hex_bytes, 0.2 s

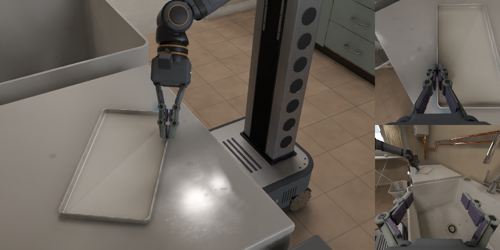R -355 418 1344, 10 13 -99, -100 -1 -10, 106. L -43 566 680, -7 77 -63, -99 0 10, 2. Camera 592, 0 63 78, 100 0 0

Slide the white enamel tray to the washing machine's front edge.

8008008008008008000017E97527F09257F06B4FF9
